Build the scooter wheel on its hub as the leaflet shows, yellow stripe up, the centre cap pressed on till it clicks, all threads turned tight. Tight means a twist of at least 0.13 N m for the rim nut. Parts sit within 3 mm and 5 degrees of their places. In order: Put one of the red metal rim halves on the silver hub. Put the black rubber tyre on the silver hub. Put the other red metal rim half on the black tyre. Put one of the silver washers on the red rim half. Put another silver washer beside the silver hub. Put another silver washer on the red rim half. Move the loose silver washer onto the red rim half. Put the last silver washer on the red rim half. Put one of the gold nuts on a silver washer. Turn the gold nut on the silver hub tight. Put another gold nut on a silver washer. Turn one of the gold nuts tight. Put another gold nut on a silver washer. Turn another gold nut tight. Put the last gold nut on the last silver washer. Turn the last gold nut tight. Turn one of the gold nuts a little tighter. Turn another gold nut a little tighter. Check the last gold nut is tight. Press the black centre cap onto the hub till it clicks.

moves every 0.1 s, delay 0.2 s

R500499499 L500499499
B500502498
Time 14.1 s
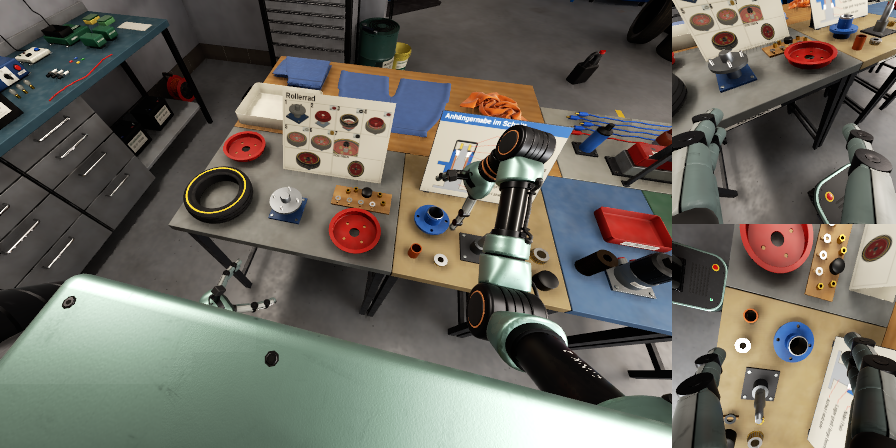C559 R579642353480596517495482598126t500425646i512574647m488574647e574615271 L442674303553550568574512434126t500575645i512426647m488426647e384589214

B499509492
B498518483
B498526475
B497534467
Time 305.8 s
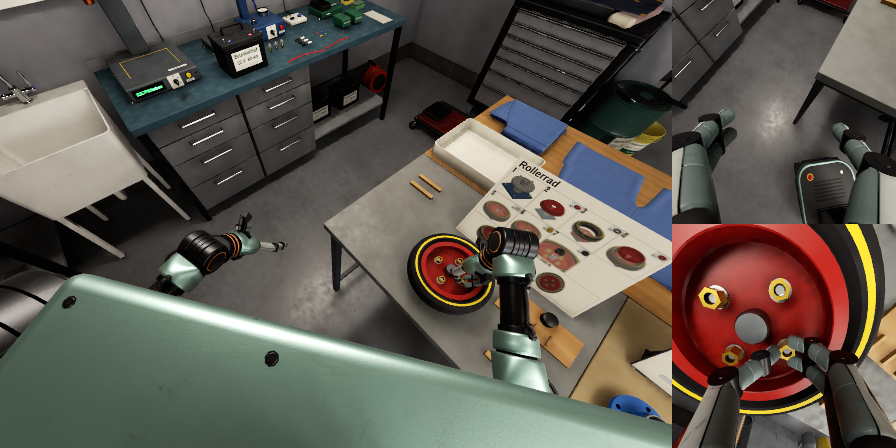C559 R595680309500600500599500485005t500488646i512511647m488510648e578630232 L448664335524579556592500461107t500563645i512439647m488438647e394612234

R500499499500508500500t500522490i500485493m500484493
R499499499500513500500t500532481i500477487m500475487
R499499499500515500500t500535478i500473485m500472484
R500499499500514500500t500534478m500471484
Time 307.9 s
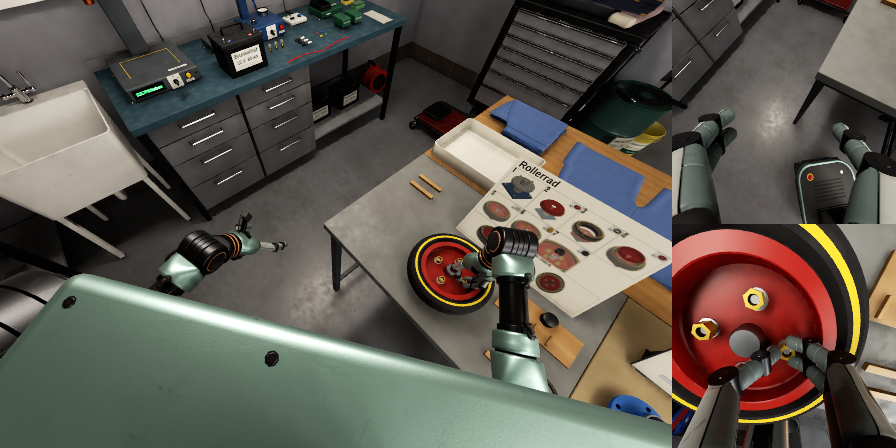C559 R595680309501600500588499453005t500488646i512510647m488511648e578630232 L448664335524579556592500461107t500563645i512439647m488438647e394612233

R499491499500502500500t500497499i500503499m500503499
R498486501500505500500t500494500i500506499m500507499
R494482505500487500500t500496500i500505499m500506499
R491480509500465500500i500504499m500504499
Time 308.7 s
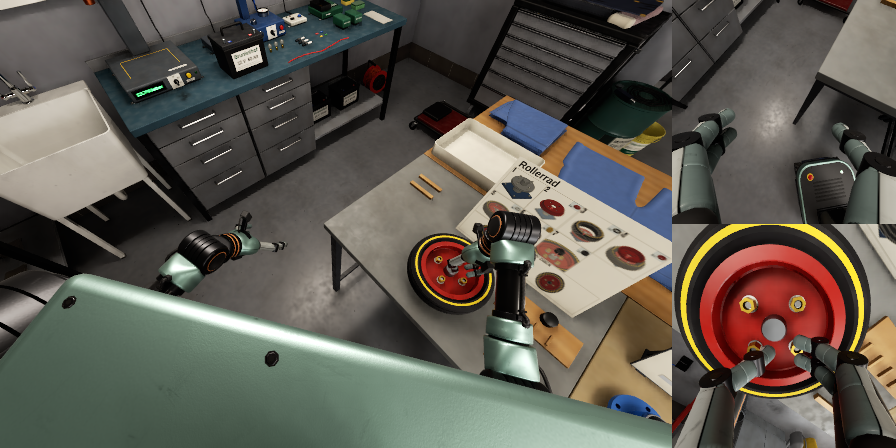C559 R591671314500600500600500504020t500482646i512518647m488518646e575630238 L448664335524579556592500461107t500563645i512439647m488438647e394612234

R485502515500455500500
R487506514500459500500
R489509512500463501500
R492511508500472500500
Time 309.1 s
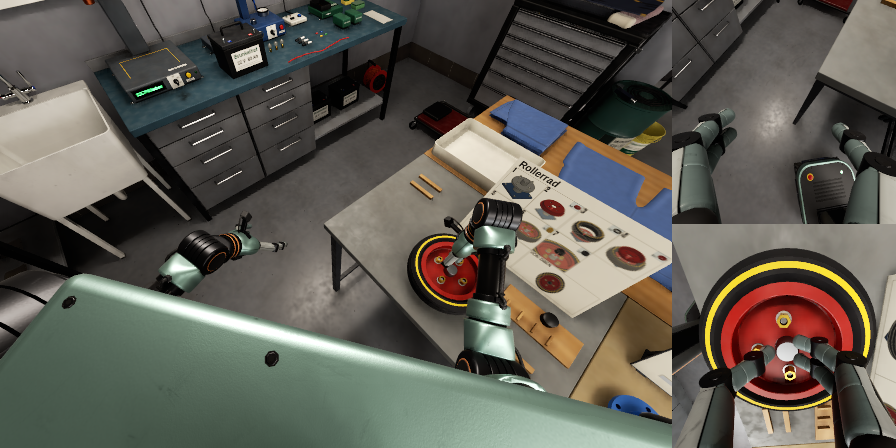C559 R584671322500600500575500566019t500482646i512518647m488518647e568629245 L448664335524579556592500461107t500563645i512439647m488438647e394612234

R496513505501484500500
R499515501
R500512499
R500508499500500500500
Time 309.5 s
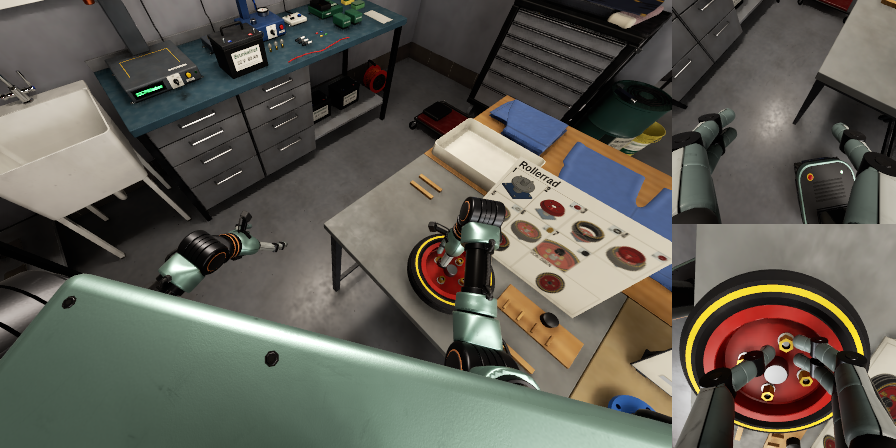C559 R581676325500600500548500588019t500482646i512518647m488518647e564628248 L448664335524579556592500461107t500563645i512439647m488438647e394612233

R500504499
hold
R500500499
hold
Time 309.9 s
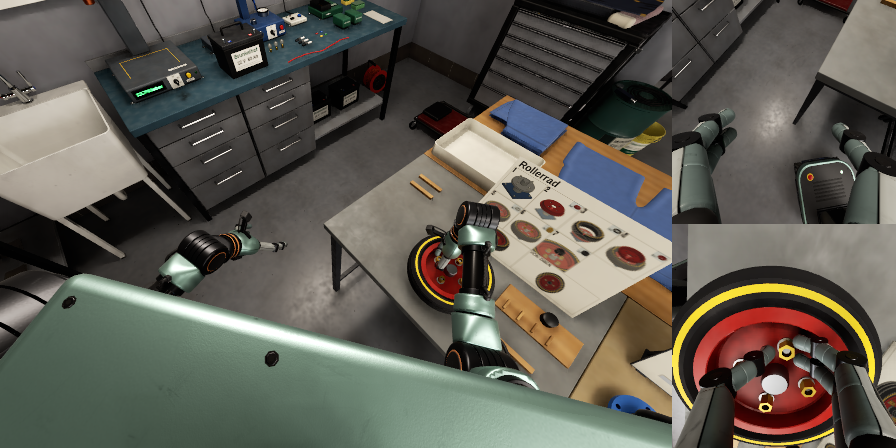C559 R581680326500600499548500588019t500482646i512518647m488518647e564628248 L448664335524579556592500461107t500563645i512439647m488438647e394611234

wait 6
R500500499
hold
hold
hold
hold
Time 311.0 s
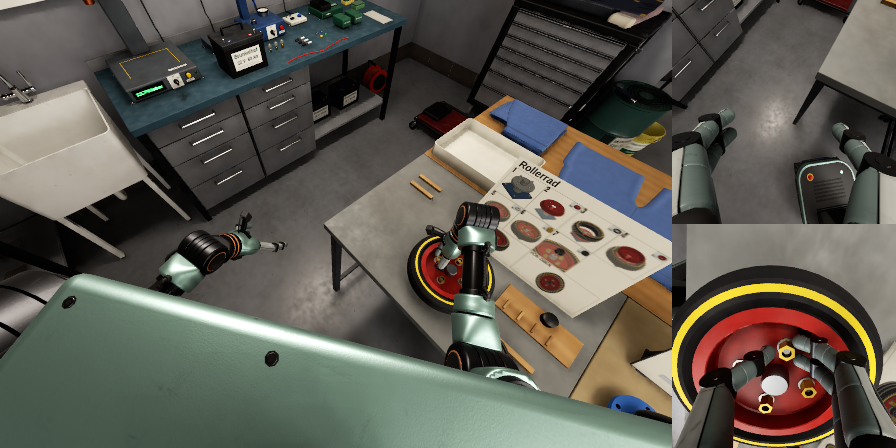C559 R581680325500600500548500588019t500482646i512517647m488518647e564628248 L448664335524579556592500461107t500563645i512439647m488438647e394612234

Rt500506500i500494500m500495500
R500499500
R500499500500501500500t500506500i500494500m500494500
Rt500506500i500494500m500497500
R500499498501501500500t500502499i500498499m500498499
Rt500514493i500489495m500489495
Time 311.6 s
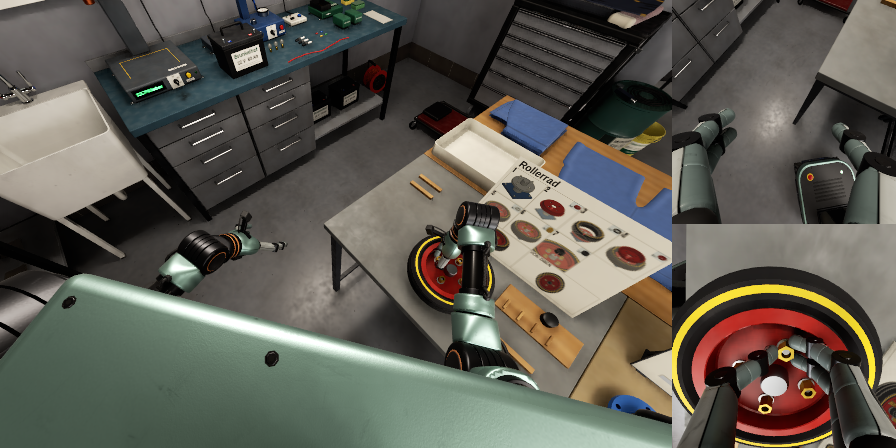C559 R581680326500600500548500587011t500486646i512513647m488514647e564628248 L448664335524579556592500461107t500563645i512439647m488438647e394612234

R501500499500501500500t500526485i500480489m500479490
Rt500526485i500479489m500478490
R501498499500501500500t500523487i500482491m500482492
R501498499500502500500
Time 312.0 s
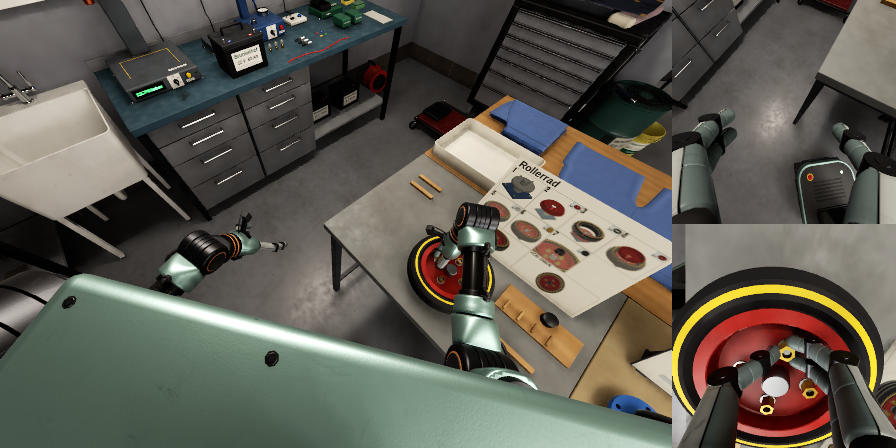C559 R581680325500600500550500587006t500489645i512511646m488512646e564628248 L448664335524579556592500461107t500563645i512439647m488438647e394612234

R500498500500508500500
R500498500500515500500
R500498500501518500500t500525485i500480491m500481491
R500498500501517500500t500528483i500478489m500478489
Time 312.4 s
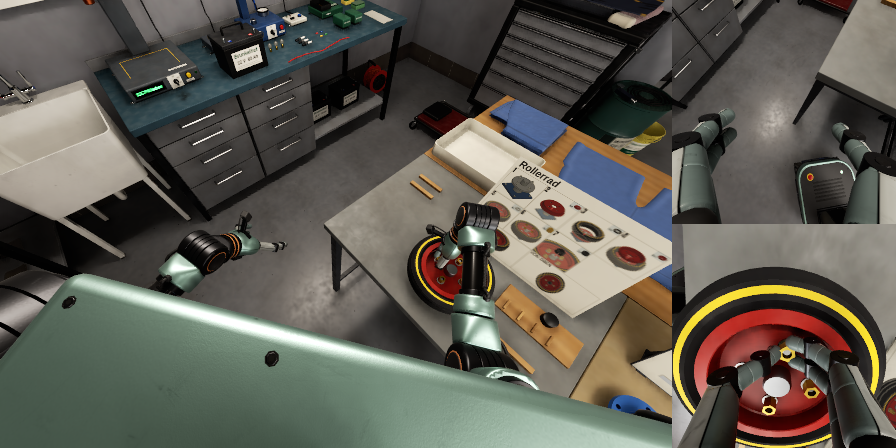C559 R581680325500600500555500584005t500489645i512510646m488511646e564628248 L448664335524579556592500461107t500563645i512439647m488438647e394612233

R500498499500516500500t500531480i500476488m500476488
R500498499500514500500
R501498499500510500500m500475487
R501498499500507500500
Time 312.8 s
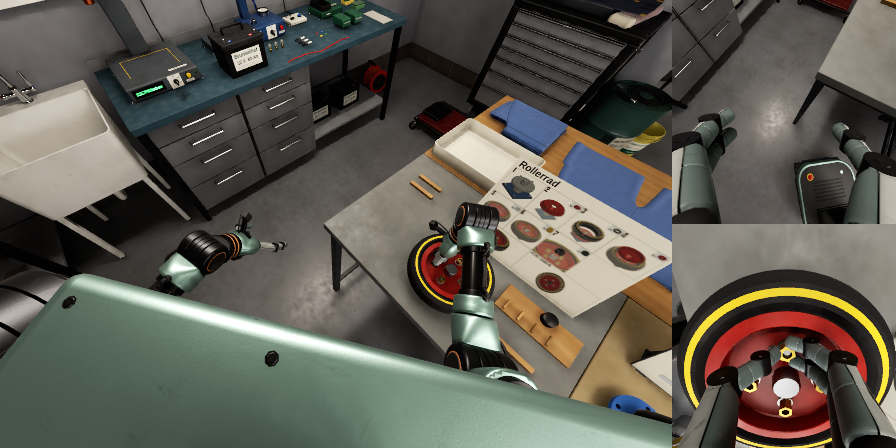C559 R581680326500600500574500567004t500489645i512509646m488512646e563628248 L448664335524579556592500461107t500563645i512439647m488438647e394611234

hold
hold
R501498499500506500500
R501498499500510500500
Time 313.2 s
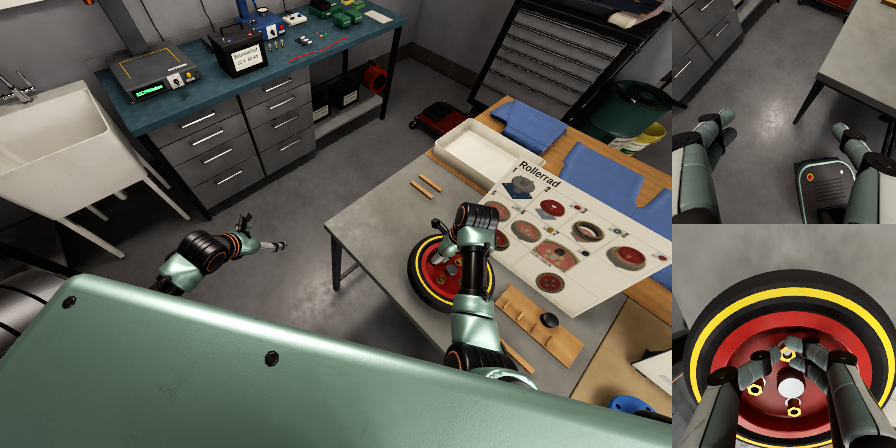C559 R581680326500600500580500559004t500489645i512509646m488512646e563628248 L448664335524579556592500461107t500563645i512439647m488438647e394611233

R501498499500509500500
R501498499499507500500
hold
R501498499500502500500
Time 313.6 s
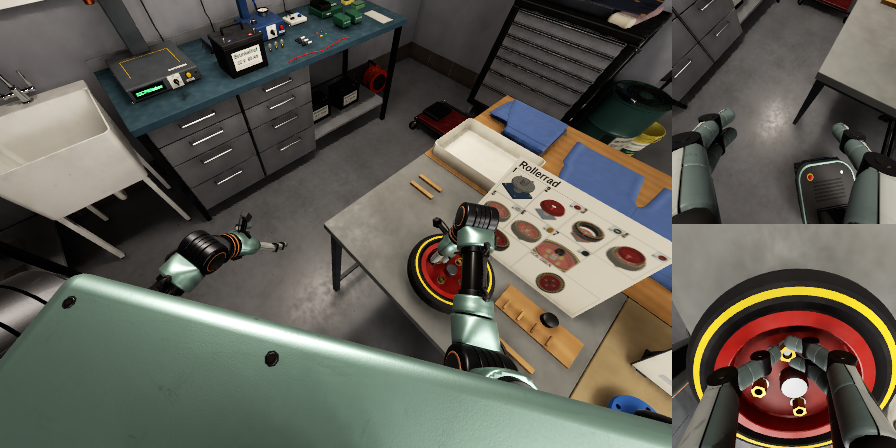C559 R581680326500600500586500551004t500489645i512509646m488512646e563628248 L448664335524579556592500461107t500563645i512439647m488438647e394611233

hold
hold
R501498499500495500500t500517492i500488495m500487495
R501498499500488500500t500499500i500499500m500499500
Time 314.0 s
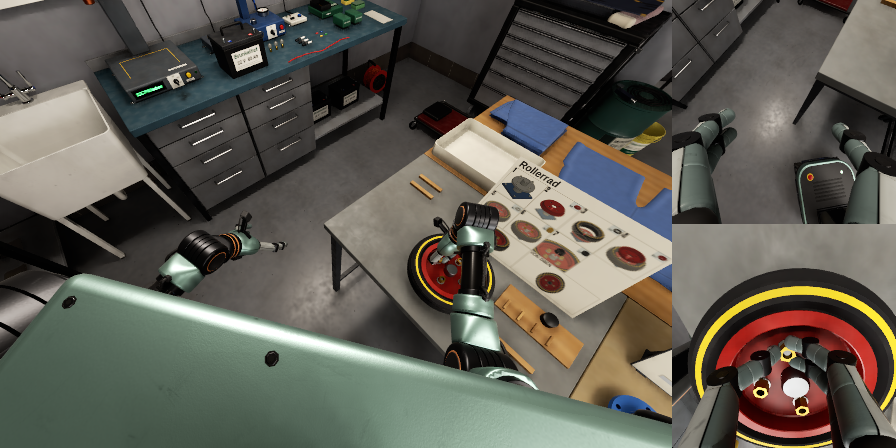C559 R581680326500600500587500549004t500489645i512509646m488512646e563628248 L448664335524579556592500461107t500563645i512439647m488438647e394611233

R501497499500489500500t500498500i500501500m500501500
R501495498500495500500t500498500i500503500m500503500
R504489497500506500500t500498499i500504499m500504499
R509483493499516500500t500493499i500510499m500508499
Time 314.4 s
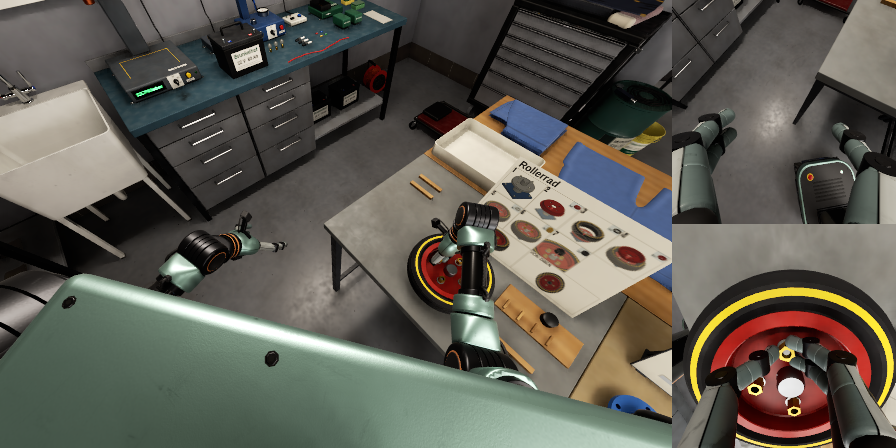C559 R581680326500600500580500560008t500486646i512510647m488513647e563628248 L448664335524579556592500461107t500563645i512439647m488438647e394612234

R526479485500516500500t500483500i500519499m500516500
R543477476500512500500t500481500i500520500m500518500
R552484471500512501500
R556491470500514501500t500493500m500507500
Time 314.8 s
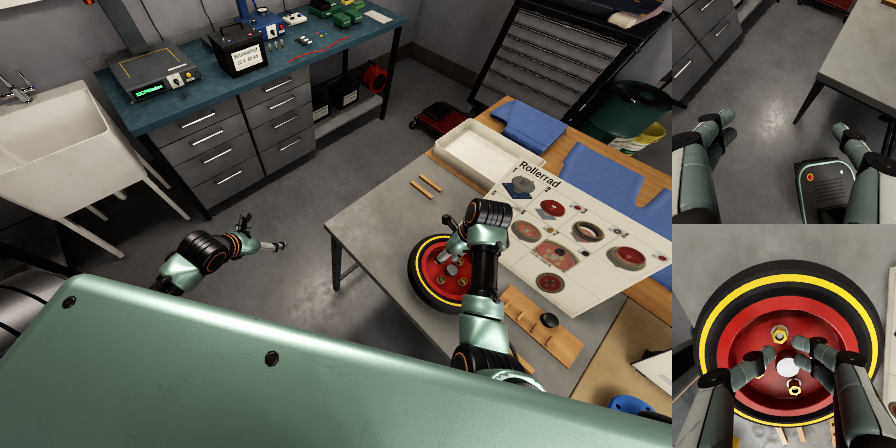C559 R587673323501600500589499546024t500479645i512519646m488521646e569628246 L448664335524579556592500461107t500563645i512439647m488438647e394611233

R555497470500514501500
R555501470500514500500
R553504471500514500500
R554506471500514500500
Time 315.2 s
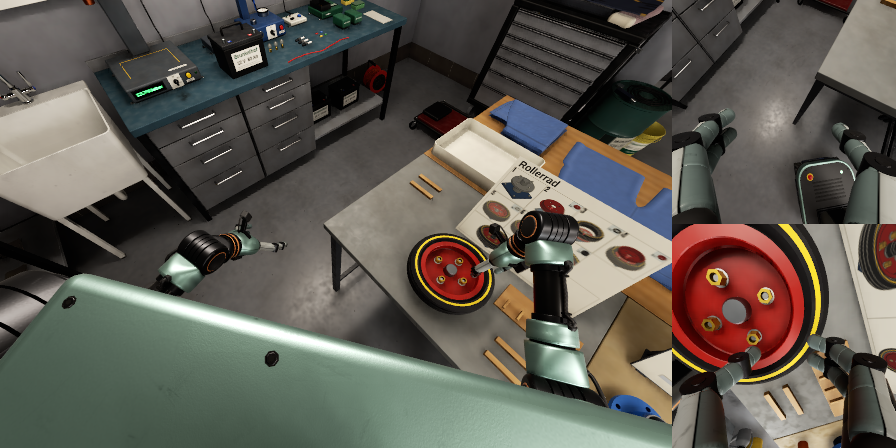C559 R610669311500600500596500528051t500465645i512533646m488534646e594624234 L448664335524579556592500461107t500563645i512439647m488438647e393611234

R554510471500514500500
R553513471500514500500
R551516472500514500500
R548519473500513499500
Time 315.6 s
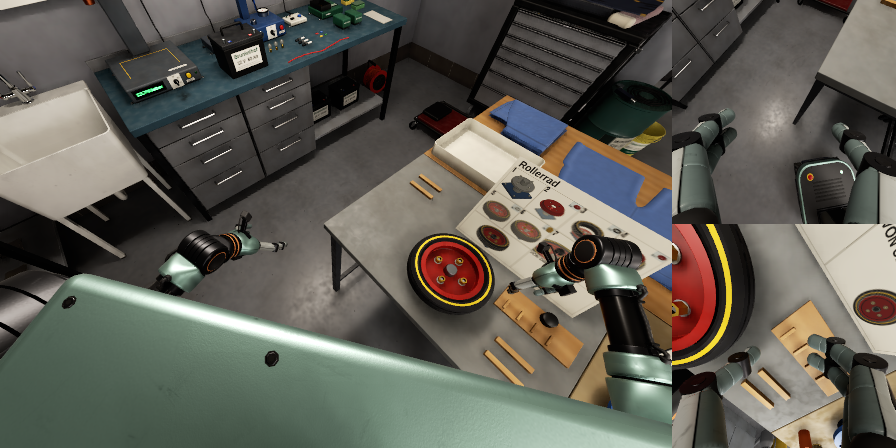C559 R634672298500600500600500506052t500465645i512534646m488534646e613612222 L448664335524579556592500461107t500563645i512439647m488438647e394612234

R538522478500510499500
R528522483500506499500
R516518490
R507514495
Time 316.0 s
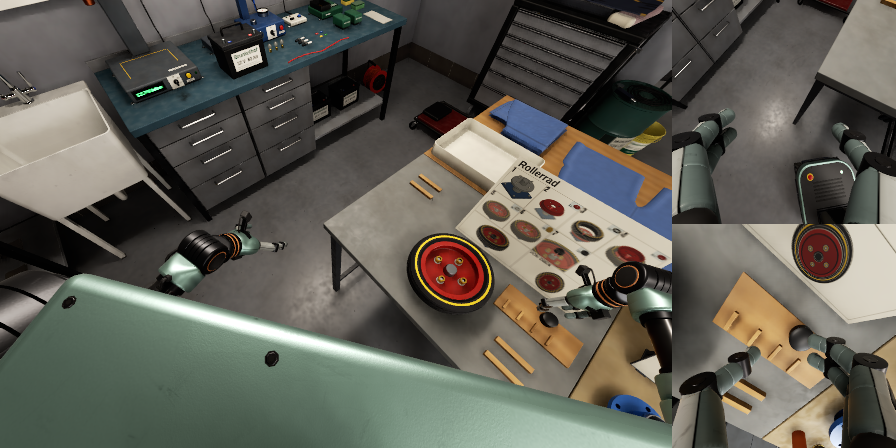C559 R655681288499600500599500487052t500465645i512534646m488534646e619605219 L448664335524579556592500461107t500563645i512439647m488438647e393612234

R502508498
R500502499
hold
R499499499
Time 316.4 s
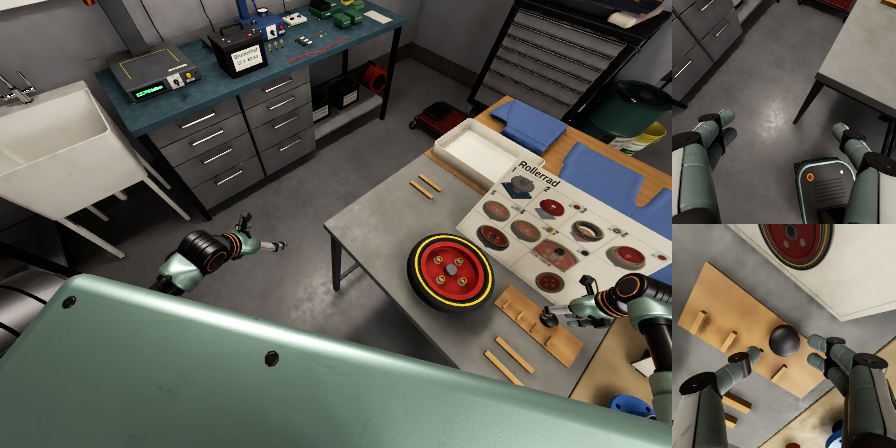C559 R660688285500600500599500485052t500465645i512534646m488534646e618607221 L448664335524579556592500461107t500563645i512439647m488438647e393612234

hold
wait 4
R498498499
hold
hold
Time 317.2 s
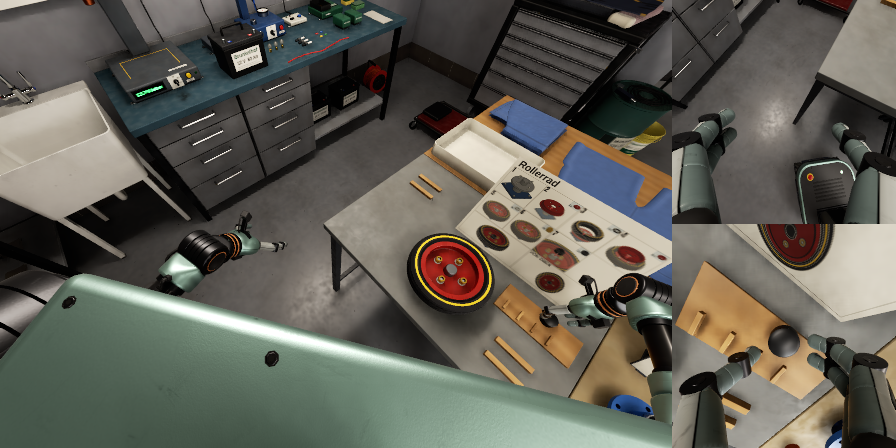C559 R660688285500600500599500485052t500465645i512534646m488534646e618607221 L448664335524579556592500461107t500563645i512439647m488438647e394612234

hold
R499504499
R499510499
R499513499
R499513499
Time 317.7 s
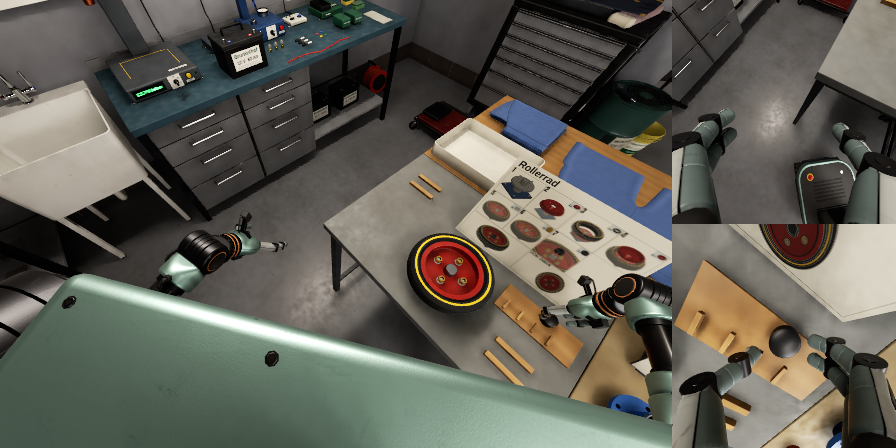C559 R659689285500600500599500485052t500465645i512534646m488534646e618607221 L448664335524579556592500461107t500563645i512439647m488438647e394612234

R500509500
R499506499
R499503499
hold
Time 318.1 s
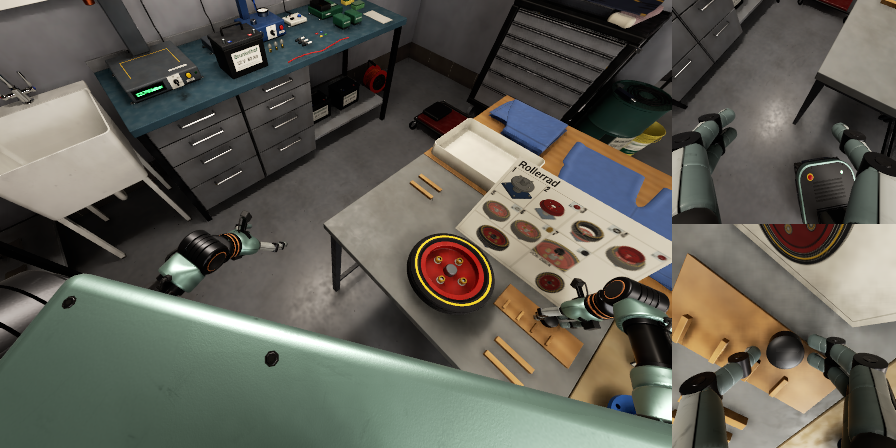C559 R659695285500600500599500485052t500465645i512534646m488534646e616610224 L448664335524579556592500461107t500563645i512439647m488438647e394612234

hold
R500498499501501500500t500504500i500496500m500496500
Rt500505500m500495500
R500499499500501500500i500496500
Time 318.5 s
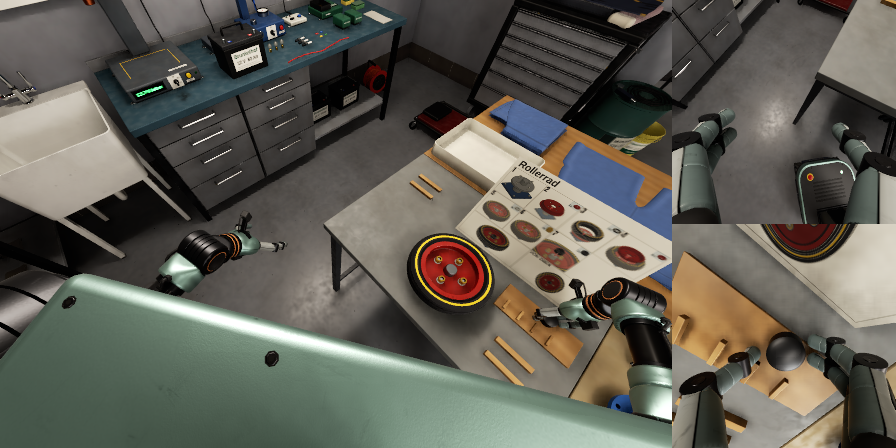C559 R659696285500600500599500485052t500465645i512534646m488534646e615610224 L448664335524579556592500461107t500563645i512439647m488438647e394612234

R499499499t500505500i500496500m500495500
R499499499500501500500t500505500i500496500m500495500
R499497499t500505500i500496500
R497490500500500500500t500505500i500496500m500496500
